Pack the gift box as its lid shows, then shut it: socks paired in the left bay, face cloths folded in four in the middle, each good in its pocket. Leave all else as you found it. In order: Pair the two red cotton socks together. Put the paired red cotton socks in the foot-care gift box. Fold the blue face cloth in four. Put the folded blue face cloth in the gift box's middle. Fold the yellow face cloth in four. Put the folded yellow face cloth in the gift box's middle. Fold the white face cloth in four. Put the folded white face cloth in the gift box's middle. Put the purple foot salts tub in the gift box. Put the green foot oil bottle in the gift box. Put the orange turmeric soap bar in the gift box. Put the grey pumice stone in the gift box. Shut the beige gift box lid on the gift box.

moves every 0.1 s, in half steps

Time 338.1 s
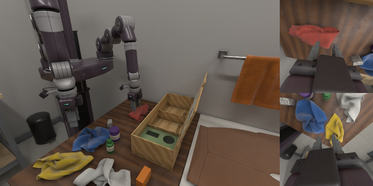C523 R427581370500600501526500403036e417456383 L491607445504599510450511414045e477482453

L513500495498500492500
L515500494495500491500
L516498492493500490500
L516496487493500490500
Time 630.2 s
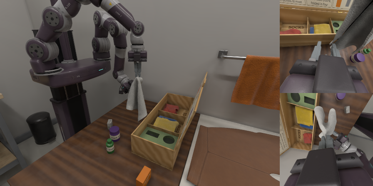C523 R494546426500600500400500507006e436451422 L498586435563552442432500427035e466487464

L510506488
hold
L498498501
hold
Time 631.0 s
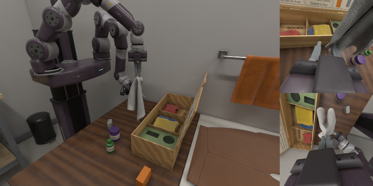C523 R494546426500600500400500507006e436451422 L500587434563552442432500427035e467488464

hold
hold
hold
hold
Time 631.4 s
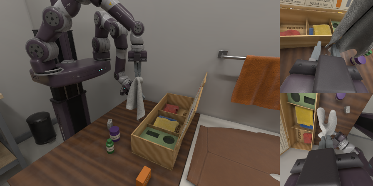C523 R494546426500600500400500507006e436451422 L500587434563552442432500427035e467488464

hold
hold
hold
hold
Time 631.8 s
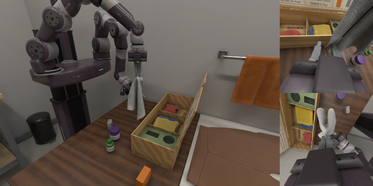C523 R494546426500600500400500507006e436451422 L500587434563552442432500427035e467488464

hold
hold
hold
hold
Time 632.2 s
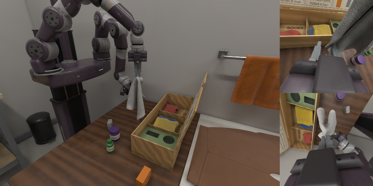C523 R494546426500600500400500507006e436451422 L500587434563552442432500427035e467488464

hold
hold
hold
hold
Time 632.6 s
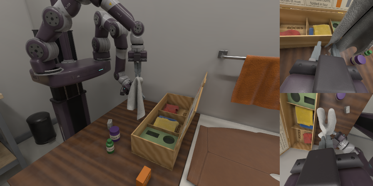C523 R494546426500600500400500507006e436451422 L500587434563552442432500427035e467488464

hold
hold
hold
hold
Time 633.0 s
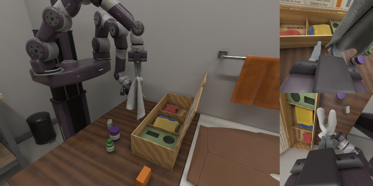C523 R494546426500600500400500507006e436451422 L500587434563552442432500427035e467488464

hold
hold
hold
hold
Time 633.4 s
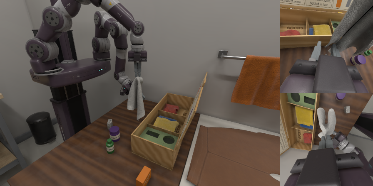C523 R494546426500600500400500507006e436451422 L500587434563552442432500427035e467488464

hold
hold
hold
hold
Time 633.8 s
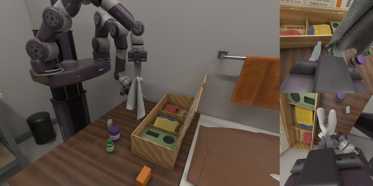C523 R494546426500600500400500507006e436451422 L500587434563552442432500427035e467488464

R498498501500494500500
R496498502500488500500
R496498500500484500500
R496498500500484500500
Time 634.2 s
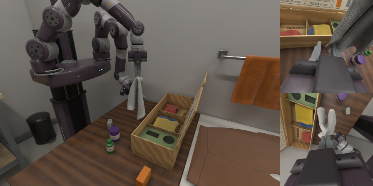C523 R494546426500600500400500500006e436451422 L500587434563552442432500427035e467488464

R496498500500484500500
R496498502500484500500 L498498501
R498498501500482500500
R498498501500482500500
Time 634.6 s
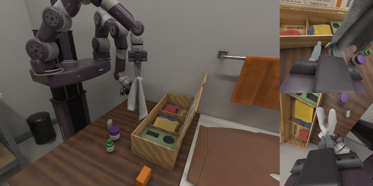C523 R494546426499600500401499488006e436451422 L500587434563552442432500427035e467488464

R496496500499482498500 L498498501501500497500
R496496500499482498500
R496498500500482500500
R496498500500482500500
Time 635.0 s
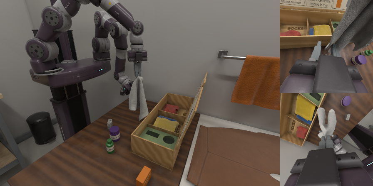C523 R493546427500600500403500475006e436451422 L500587434563551442432501427035e467488464

R496498502500482500500 L498498501
R496498502500484500500
R496498500500486500500 L498496501
R497498499500488500500
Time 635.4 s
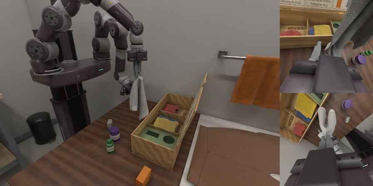C523 R493546427500600500407500464006e436451422 L500587434563551442432501427035e467488464

R497498499500492500500
R498498501500496500500
hold
hold
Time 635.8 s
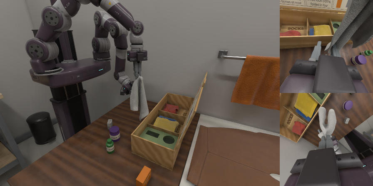C523 R493546427500600500408500461006e436451422 L500587434563551442432501427035e467488464

hold
hold
hold
hold
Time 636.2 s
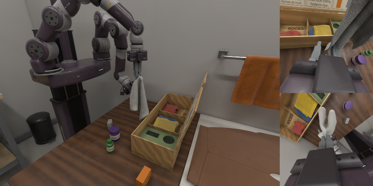C523 R493546427500600500408500461006e436451422 L500587434563551442432501427035e467488464

hold
hold
hold
L500496500500500500492
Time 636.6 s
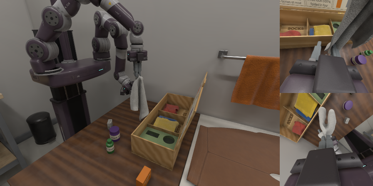C523 R493546427500600500408500461006e436451422 L500587434563551442432501427035e467488464

L503494501500500500483
L503494501
L501494497500500500491
L500496496
